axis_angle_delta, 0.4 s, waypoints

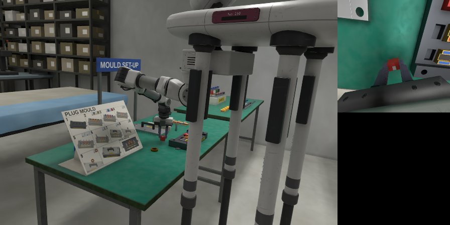R 623 -252 45, 0 0 -100, -85 -53 0, 29. Base. Camera -334 827 523, 63 -74 -22, -75 -66 6

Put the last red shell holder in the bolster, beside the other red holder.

position: -0.8 -1.3 3.3; rotation: 0.00 0.02 1.00 14.5; gripper: 0.1
